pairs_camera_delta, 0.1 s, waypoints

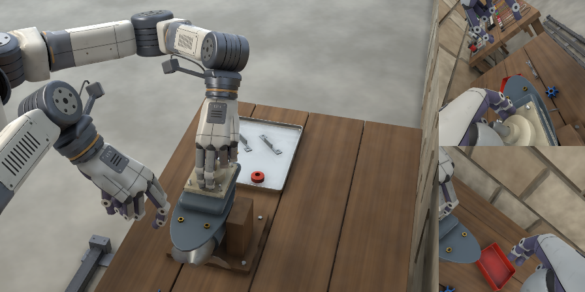R -138 109 1035, 2 78 62, 95 17 -25, 66, tips 15 6 124, 24 87 126, 6 88 125, -10 40 66, -21 39 60. L -17 42 1215, 3 79 62, 16 -61 77, 70, tips 15 -4 124, 24 -89 126, 6 -89 125, -10 -40 66, -21 -39 60. Base. Camera 1012, -3 -78 -62

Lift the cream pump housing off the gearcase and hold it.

R: position x=+0 y=+0 z=+0 rotation rx=+0.0 ry=-0.1 rz=-0.7 grip=-1 thumb thumb_x=+0 thumb_y=-2 thumb_z=+0 middle middle_x=+0 middle_y=+0 middle_z=+0 ring ring_x=+0 ring_y=+0 ring_z=-1 little little_x=+0 little_y=+0 little_z=+0 | L: position x=+0 y=-1 z=-1 grip=-10 thumb thumb_x=+0 thumb_y=-6 thumb_z=+0 index index_x=+0 index_y=+4 index_z=+0 middle middle_x=+0 middle_y=+3 middle_z=+0 ring ring_x=+0 ring_y=+0 ring_z=+0 little little_x=+0 little_y=+0 little_z=+0 | base forward=+0 left=+0 turn_left=+0.0
